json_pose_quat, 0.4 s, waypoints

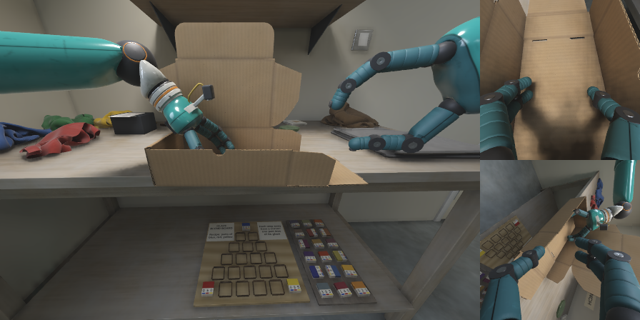R 408 -164 925, 37 76 -54, 25 48 84, 46, tips 0 -32 146, 12 31 147, -12 31 147. L 528 24 827, -3 -64 -77, -99 13 -7, 86, tips 0 52 146, 12 -51 147, -12 -51 147. Base. Camera 190 -3 964, 92 -3 -39, -4 -100 0
{"right": {"position": [0.408, -0.164, 0.925], "rotation": [0.107, 0.203, 0.853, 0.469], "gripper": 0.046, "thumb": [0.000, -0.032, 0.146], "index": [0.012, 0.031, 0.147], "middle": [-0.012, 0.031, 0.147]}, "left": {"position": [0.528, 0.024, 0.827], "rotation": [0.232, 0.612, -0.714, 0.247], "gripper": 0.086, "thumb": [0.000, 0.052, 0.146], "index": [0.012, -0.051, 0.147], "middle": [-0.012, -0.051, 0.147]}, "base": [0.000, 0.000, 0.000]}

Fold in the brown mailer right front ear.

{"right": {"position": [0.419, -0.148, 0.868], "rotation": [0.106, 0.203, 0.853, 0.470], "gripper": 0.047, "thumb": [0.000, -0.033, 0.146], "index": [0.012, 0.032, 0.147]}, "left": {"position": [0.529, 0.024, 0.813], "rotation": [0.232, 0.612, -0.714, 0.250], "thumb": [0.000, 0.051, 0.146]}}
